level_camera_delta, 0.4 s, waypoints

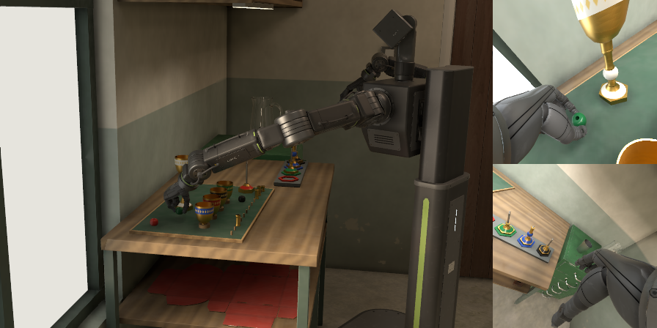R 449 364 2627, 0 100 0, -90 0 43, 81, tips 13 -10 103, 18 89 104, 3 90 105, -11 90 102, -24 88 86. L -200 596 1880, 10 96 27, 94 0 -33, 11, tips 13 -22 104, 13 -54 105, 6 -37 54, -8 -34 49, -18 -34 44. Base. Camera 1394, 0 23 97, 100 -1 0

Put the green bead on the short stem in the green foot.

R500500500t500500500 L516399523501501500489t502486496i502512496m500499499r500500500l500499499 B500500500
